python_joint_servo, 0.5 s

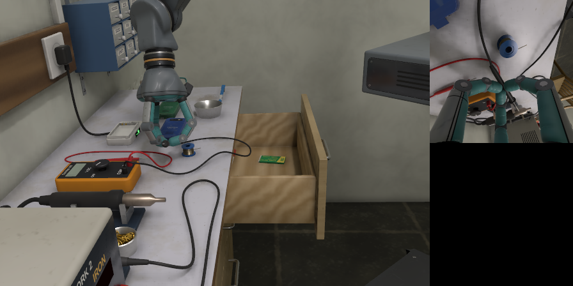R joints -48 67 73 16 54 -162, 397 507 225, -29 23 -93, -94 10 32, 3, tips 0 -7 132, 12 7 132, -6 2 132. Torso joints 541. Camera -267 898 552, 73 -56 -39, -63 -77 -7
arm.servo_j([-0.830, 1.164, 1.268, 0.282, 0.948, -2.820])
arm.gripper.move(0.003)
arm.move_thumb(0.000, -0.007, 0.132)
arm.move_index(0.012, 0.007, 0.132)
arm.move_middle(-0.006, 0.002, 0.132)
torso.move(0.541)

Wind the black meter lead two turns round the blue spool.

arm.servo_j([-1.016, 1.188, 1.202, 0.073, 0.943, -2.695])
arm.gripper.move(0.000)
arm.move_thumb(0.000, 0.000, 0.127)
arm.move_index(0.002, 0.001, 0.125)
arm.move_middle(0.003, -0.002, 0.125)
